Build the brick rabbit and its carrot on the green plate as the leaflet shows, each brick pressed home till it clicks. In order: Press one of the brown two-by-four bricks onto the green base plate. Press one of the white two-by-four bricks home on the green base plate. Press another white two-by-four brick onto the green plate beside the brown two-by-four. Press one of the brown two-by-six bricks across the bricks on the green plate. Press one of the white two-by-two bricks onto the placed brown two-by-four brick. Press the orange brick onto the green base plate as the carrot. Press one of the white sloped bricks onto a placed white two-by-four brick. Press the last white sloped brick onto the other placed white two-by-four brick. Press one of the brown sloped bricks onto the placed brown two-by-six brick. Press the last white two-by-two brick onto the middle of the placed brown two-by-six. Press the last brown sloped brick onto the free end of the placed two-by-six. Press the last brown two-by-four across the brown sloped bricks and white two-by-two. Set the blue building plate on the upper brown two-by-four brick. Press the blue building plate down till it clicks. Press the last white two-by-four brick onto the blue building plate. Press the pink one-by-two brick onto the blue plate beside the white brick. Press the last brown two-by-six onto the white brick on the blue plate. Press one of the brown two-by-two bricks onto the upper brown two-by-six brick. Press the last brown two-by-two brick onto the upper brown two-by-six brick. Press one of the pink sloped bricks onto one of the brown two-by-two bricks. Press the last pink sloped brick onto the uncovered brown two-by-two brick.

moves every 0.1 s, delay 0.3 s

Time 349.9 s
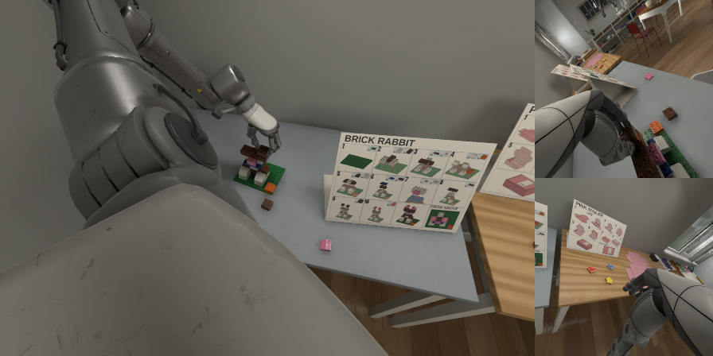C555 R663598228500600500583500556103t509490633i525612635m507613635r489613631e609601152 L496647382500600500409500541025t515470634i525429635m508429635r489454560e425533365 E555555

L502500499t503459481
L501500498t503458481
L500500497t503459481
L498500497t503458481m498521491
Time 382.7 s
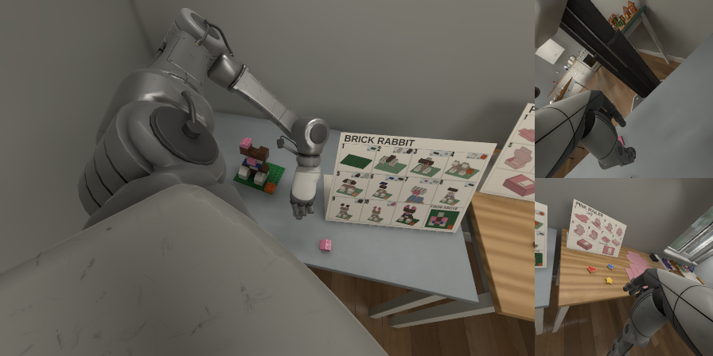C555 R663598228500600500583500556103t509490633i525612635m507613635r489613631e609601152 L528662331522597494525500597025t514478634i516420636m507453580r489457571e461566374 E555555

L515518479499498492500
L507513488499499495500
L502507495
hold
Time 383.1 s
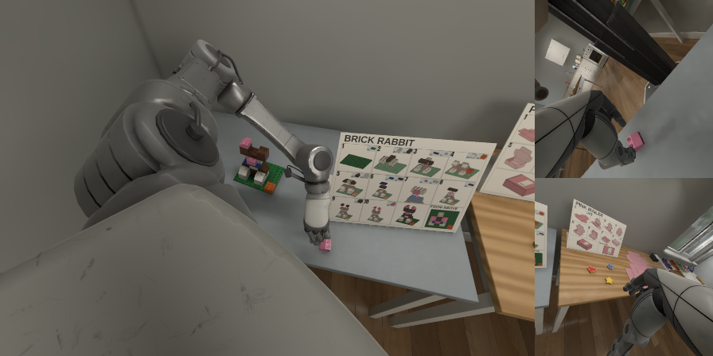C555 R663598228500600500583500556103t509490633i525612635m507613635r489613631e609601152 L539671317537593492521500598025t514478634i516420636m507453580r489457571e464578371 E555555

hold
L499500499
hold
hold
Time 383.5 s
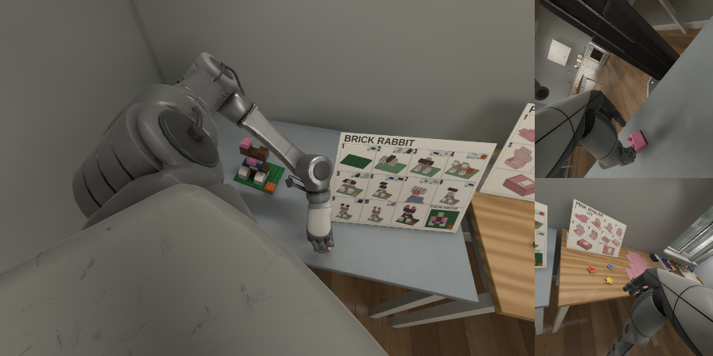C555 R663598228500600500583500556103t509490633i525612635m507613635r489613631e609601152 L541674315539592492521500598025t514478634i516420636m507453580r489457571e464580370 E555555

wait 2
L501502500
L502506499
L504509499
L505511498
L505511499
L504509499
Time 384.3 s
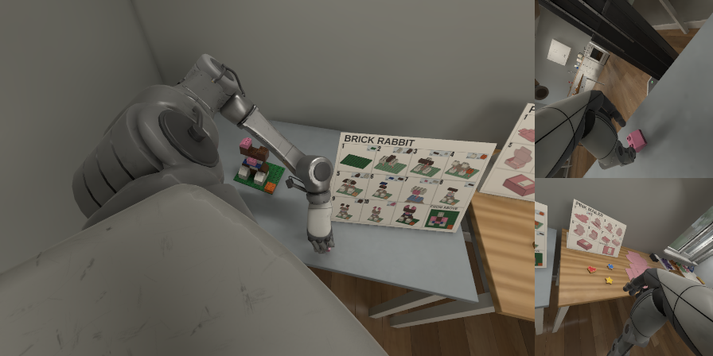C555 R663598228500600500583500556103t509490633i525612635m507613635r489613631e609601152 L541675315539592492521500598025t514478634i516420636m507453580r489457571e465581370 E555555

L503506499
L502504499
hold
hold
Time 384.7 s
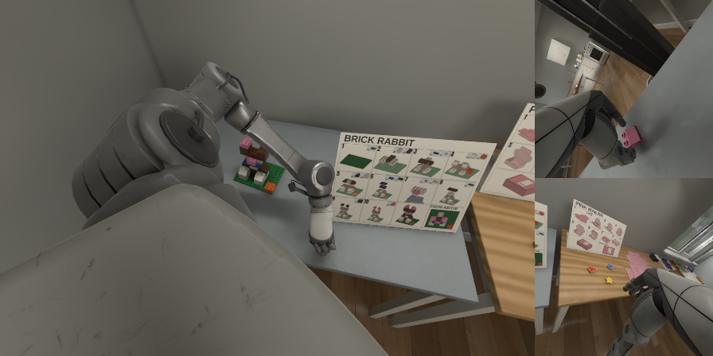C555 R663598228500600500583500556103t509490633i525612635m507613635r489613631e609601152 L543680314539592491521500598025t514478634i516420636m507453580r489457571e467585368 E555555

L499499499
hold
Lt500499500i500503500
Lt500496501i500506500
L499500500i500506500
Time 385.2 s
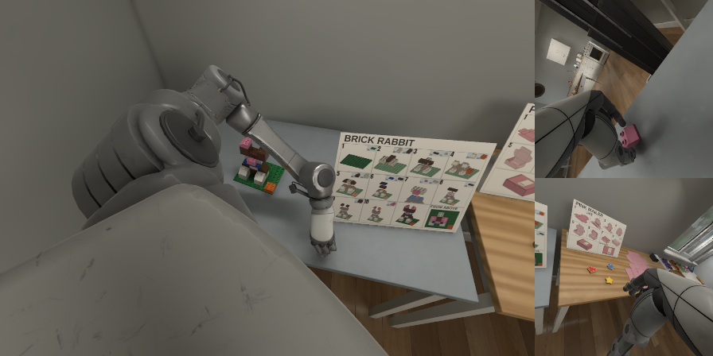C555 R663598228500600500583500556103t509490633i525612635m507613635r489613631e609601152 L544681314539592492521500598025t514478634i516420636m507453580r489457571e468586368 E555555

Lt501495500i500506500
Lt501494500i500506500
Lt501494500i500506500
Lt500495499i501506499
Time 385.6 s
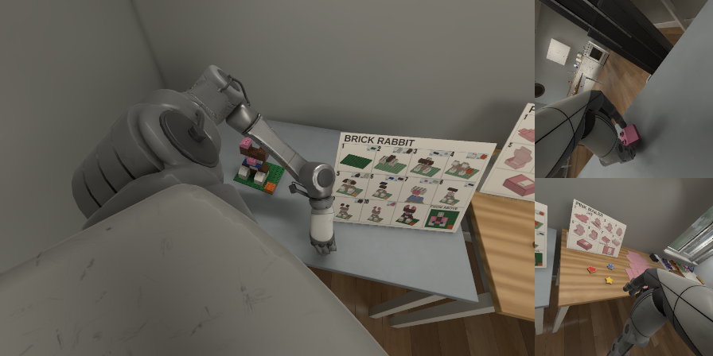C555 R663598228500600500583500556103t509490633i525612635m507613635r489613631e609601152 L544681314539592492521500598019t514475635i516426636m507453580r489457571e468586368 E555555

Lt501486496i502515495m500500498r500499498
Lt502476492i504524491m500500496r500500497
Lt502473491i504525490r500500497
Lt503472491i505525491m500500497r500500497
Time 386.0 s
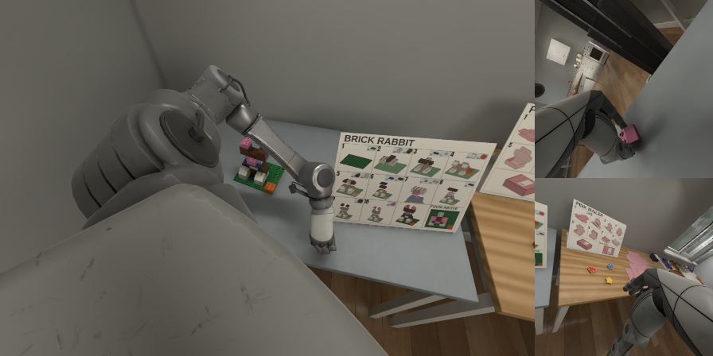C555 R663598228500600500583500556103t509490633i525612635m507613635r489613631e609601152 L544681314539592492521500598015t515473635i516429636m507453580r489457571e468586368 E555555

Lt502473491m500500497r500500497
L500500499t503473491m500500497r500500497
Lt502474491i501526490m500500497r500500497
Lt503474492m500500497r500499497
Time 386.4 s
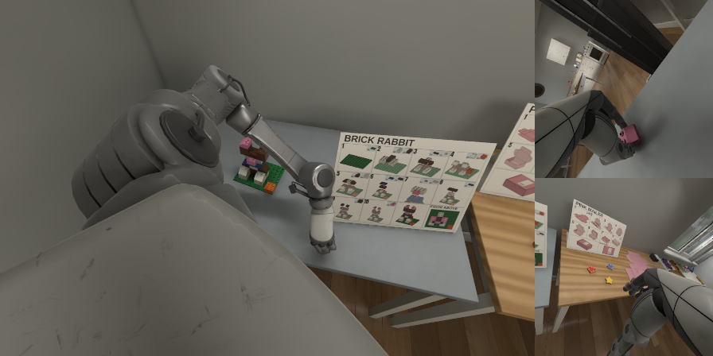C555 R663598228500600500583500556103t509490633i525612635m507613635r489613631e609601152 L544681314539592492521500598013t515471634i519430636m507453575r489456567e468586368 E555555

Lt503474491m500500497r500499497
L499498500t503473492m500500497
L499496500t503473492m500499498r500499498
L499492500t503473492
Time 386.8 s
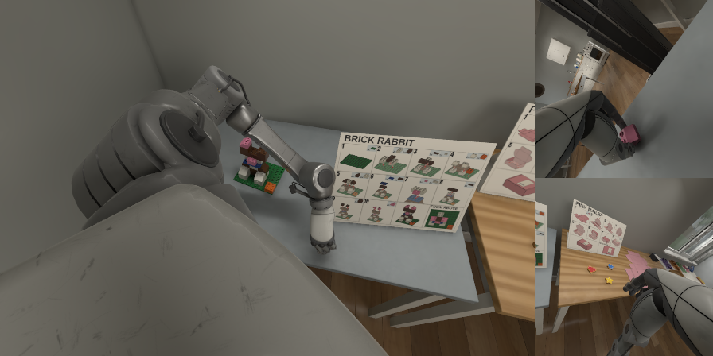C555 R663598228500600500583500556103t509490633i525612635m507613635r489613631e609601152 L544681314539592492521500598014t515472634i516430635m507453571r489455562e468586368 E555555

L498487501500499500500t503473491m500499499r499498499
L497482503500496500500t503473491
L494479506500491499500t503473491
L491479509500487500500t503473492
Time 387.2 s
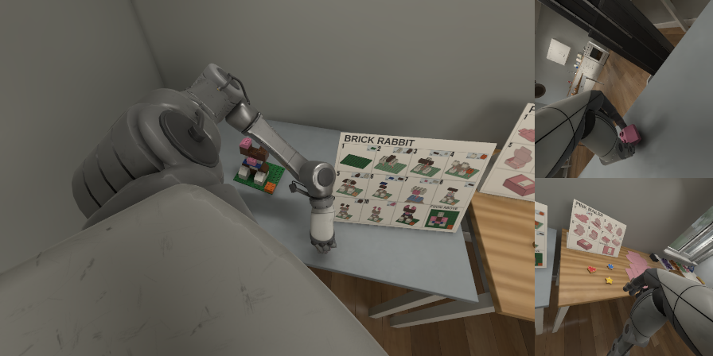C555 R663598228500600500583500556103t509490633i525612635m507613635r489613631e609601152 L544679314539592492521500598014t515472634i516430635m507452568r489454561e467585368 E555555

L489480511500484500500t503473492
L489480513500482500500t503473492
L488480514500480499500t503473491
L488481514500480499500t503473491
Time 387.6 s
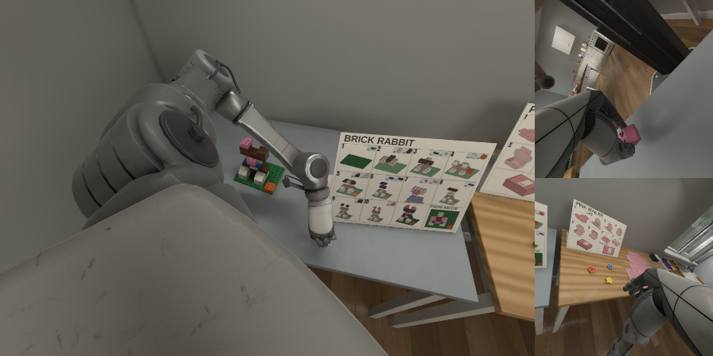C555 R663598228500600500583500556103t509490633i525612635m507613635r489613631e609601152 L541671318540592497507500600014t515472634i516430635m507452568r488453560e462578371 E555555

L487481514500480500500t503473491
L488481515500480500500t503473491
L488481515500480500500t503473491
L489481514500480499500t503473491
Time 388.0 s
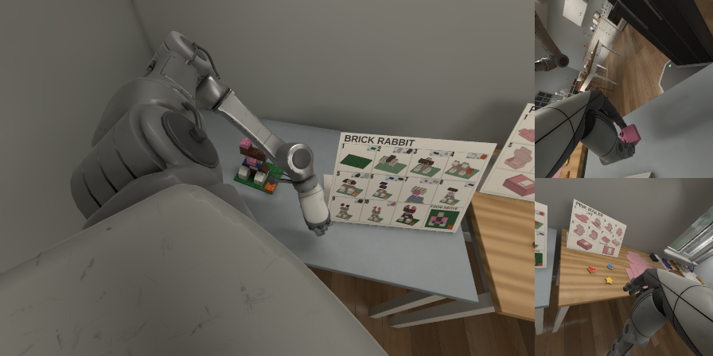C555 R663598228500600500583500556103t509490633i525612635m507613635r489613631e609601152 L536662325539591510476499597014t515472634i516430635m507452568r488453560e449567372 E555555

L489481514500480499500t503473491
L489481514500480500500t503473491
L489481514500481500500t503473491
Re500500501 L490480514500481500500t503473491e504464503
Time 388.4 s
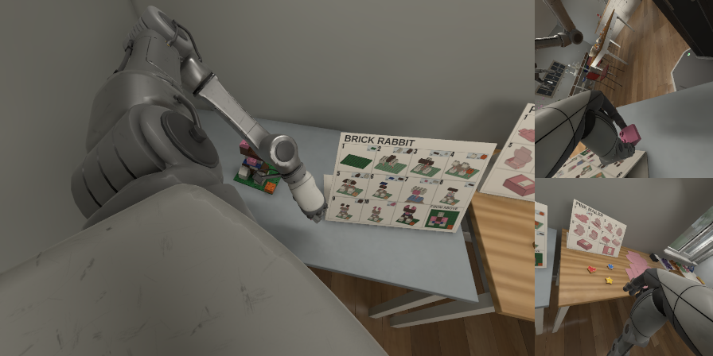C555 R663598228500600500583500556103t509490633i525612635m507613635r489613631e609601152 L531655332535591521449500586014t515472634i516430635m507452568r488453560e442556372 E555555

L489481514500480500500t503473491e500470499
L488481515500480500500t503473491
L488481515501480500500t503473491
L488481515501480500500t502473491
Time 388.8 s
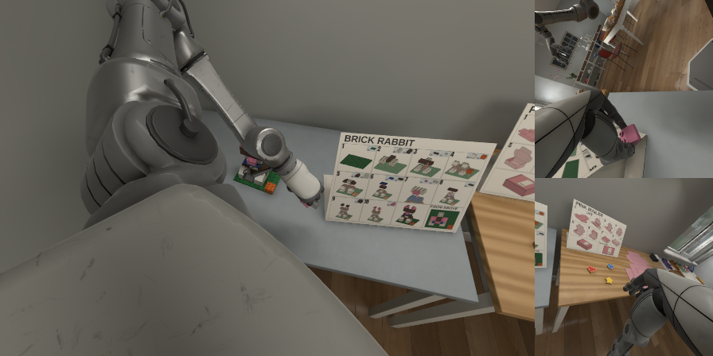C555 R663598228500600500583500556103t509490633i525612635m507613635r489613631e609601152 L527648337529592528430500571014t515472634i516430635m507452568r488453560e443544373 E555555

L489482515500480500500t502473491
L489483515500480500500t502473491
L489486515501480500500t502473491
L489490515501480500500t502473491
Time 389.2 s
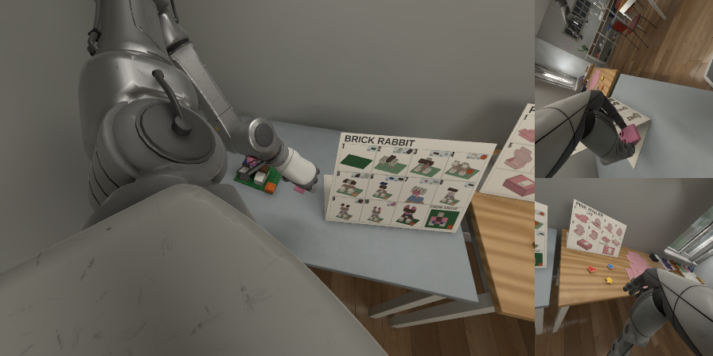C555 R663598228500600500583500556103t509490633i525612635m507613635r489613631e609601152 L522640345518592536411500545014t515472634i516430635m507452568r488453560e438533371 E555555

L489495514501480500500t502473491
L489497515501480500500t502473491
L490499515501480500500t502473491e502499502
L490499515500480500500t502473491
